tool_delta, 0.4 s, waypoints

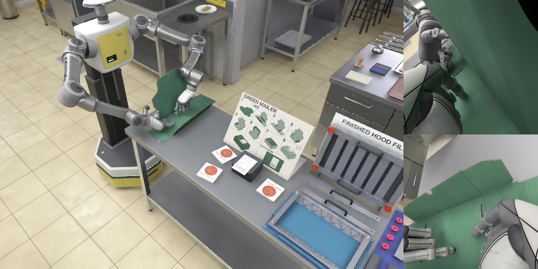R -216 1203 1448, 35 24 90, 69 59 -43, 61, tips 10 -3 132, 17 102 136, 7 47 80, -10 42 70. L -120 1229 1540, 2 100 1, 70 -2 71, 57, tips 11 -4 133, 14 -107 133, 7 -47 80, -11 -43 72. Base. Camera 1245, 0 68 73, 100 1 0

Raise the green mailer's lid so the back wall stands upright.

R488507508503501507501t500502501i498503499m500500500r499501502 L502505521500502500483t501491500i504533500m500500500r500500500
